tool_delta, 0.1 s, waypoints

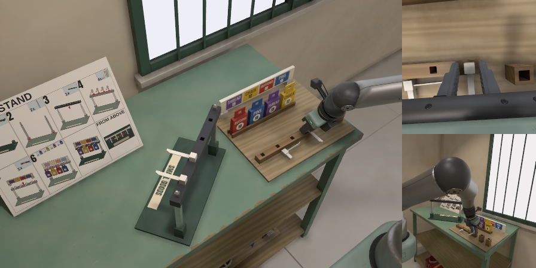R 339 932 817, -21 92 32, 83 0 55, 30. Camera 980, 0 76 65, 100 0 0

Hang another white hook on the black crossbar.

R500500500500502500470
